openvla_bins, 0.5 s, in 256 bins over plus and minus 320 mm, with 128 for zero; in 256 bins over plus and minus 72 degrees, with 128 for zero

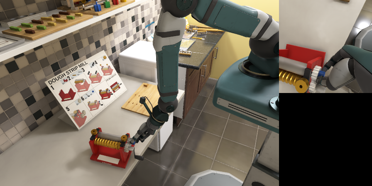R -23 209 799, -74 67 -5, 28 38 88, 5, tips 15 32 124, 16 61 125, 7 45 62. Base. Camera 1585, -8 -80 -59

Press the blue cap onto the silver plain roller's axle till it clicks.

128 128 128 128 128 128 75 128 122 128 128 133 128 128 127 131 128 128 128
